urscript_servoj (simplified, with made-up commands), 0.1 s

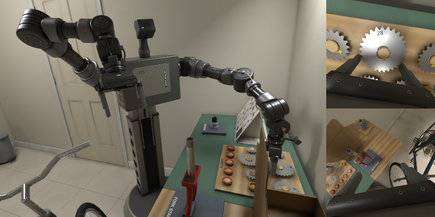R joints 145 39 -121 121 -68 9 -12, 530 -281 1195, 50 0 -87, 0 -100 0, 110. L joints 83 21 -116 44 -64 15 -27, 651 339 793, 0 0 -100, 57 -82 0, 108. Torso joints 736. Base. Camera 1102 -436 1390, -84 42 -33, 47 88 -8
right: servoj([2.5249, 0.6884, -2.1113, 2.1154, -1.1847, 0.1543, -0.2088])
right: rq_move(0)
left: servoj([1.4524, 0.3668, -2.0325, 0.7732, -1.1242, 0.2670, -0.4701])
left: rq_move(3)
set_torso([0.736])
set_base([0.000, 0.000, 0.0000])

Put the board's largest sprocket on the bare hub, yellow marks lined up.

left: servoj([1.4632, 0.3764, -2.0633, 0.7995, -1.1037, 0.2818, -0.5728])
left: rq_move(25)
set_base([0.000, 0.000, 0.0005])
